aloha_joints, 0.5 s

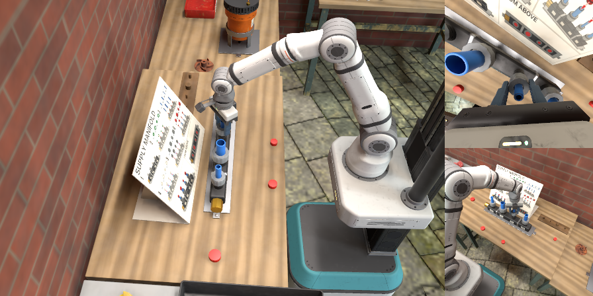R joints 9 25 103 0 52 -43, 574 -81 122, 0 0 -100, 57 -82 0, 42. Torso joints 429. Base. Camera 564 941 1276, 1 -63 -78, -100 -2 1
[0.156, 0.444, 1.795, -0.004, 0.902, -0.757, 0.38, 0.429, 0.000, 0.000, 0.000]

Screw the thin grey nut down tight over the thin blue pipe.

[0.155, 0.462, 1.810, -0.004, 0.867, -0.756, 0.33, 0.429, 0.000, 0.000, 0.000]
